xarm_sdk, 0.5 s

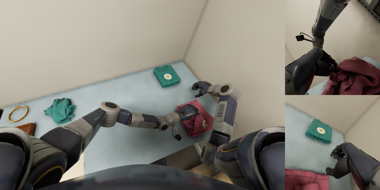R 504 -369 118, 8 12 -99, 99 9 9, 40, tips 15 19 124, 21 75 125, 4 74 125, -13 75 122, -28 76 110. L 350 -336 112, 29 -76 -58, -20 54 -82, 0, tips 13 -44 123, 23 -52 126, 4 -46 125, -12 -47 122, -28 -49 109. Base. Head 0 58. Camera 102 -3 729, 53 0 -85, 0 -100 0
right.set_servo_cartesian([504.0, -368.9, 117.5, 174.9, -6.2, 95.9])
right.set_gripper_position(357)
right.move_thumb(15.1, 19.2, 124.1)
right.move_index(20.6, 74.7, 125.1)
right.move_middle(3.7, 74.3, 125.3)
right.move_ring(-12.6, 74.9, 122.0)
right.move_little(-27.9, 76.4, 109.6)
left.set_servo_cartesian([349.9, -335.7, 111.6, -125.3, 0.2, -159.5])
left.set_gripper_position(0)
left.move_thumb(13.2, -44.2, 123.5)
left.move_index(22.9, -52.3, 126.2)
left.move_middle(3.8, -46.3, 125.0)
left.move_ring(-12.4, -47.0, 121.8)
left.move_little(-27.6, -49.0, 109.3)
base.move(0.0, 0.0, 0.0)
head.move(-0.1, 58.0)

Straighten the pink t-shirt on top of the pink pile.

right.set_servo_cartesian([504.1, -368.8, 117.6, 174.9, -6.2, 95.9])
right.set_gripper_position(356)
right.move_thumb(15.0, 19.3, 124.1)
right.move_index(20.6, 74.8, 125.1)
right.move_middle(3.7, 74.4, 125.3)
right.move_ring(-12.6, 75.0, 122.0)
right.move_little(-27.8, 76.6, 109.6)
left.set_servo_cartesian([362.4, -307.5, 113.5, -125.2, 0.2, -159.5])
left.set_gripper_position(3)
left.move_thumb(18.7, -73.3, 108.5)
left.move_index(18.5, -32.1, 117.0)
left.move_middle(4.8, -38.4, 120.4)
left.move_ring(-12.4, -47.7, 121.8)
left.move_little(-27.5, -49.8, 109.3)
base.move(-0.2, 0.0, 0.0)
